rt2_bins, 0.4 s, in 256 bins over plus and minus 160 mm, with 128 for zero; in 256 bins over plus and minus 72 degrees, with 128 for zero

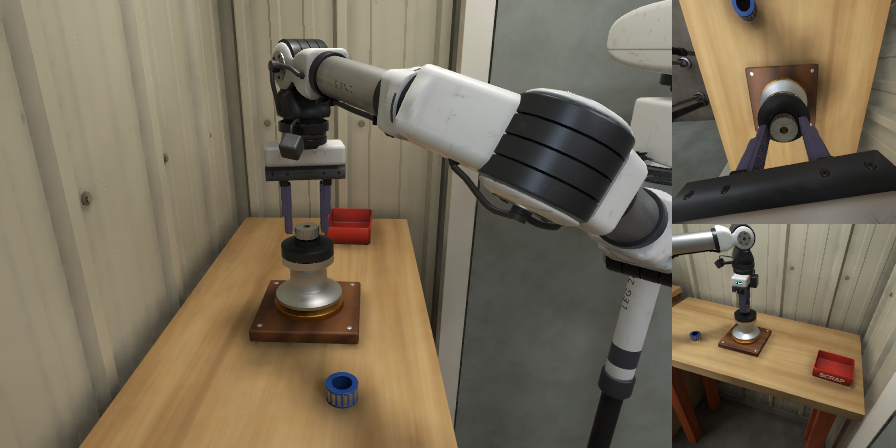R 704 -94 1006, 1 0 -100, 100 8 1, 42. Camera 679 551 1249, -3 -93 -35, -100 3 -1

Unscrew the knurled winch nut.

0 128 128 128 128 128 54 139
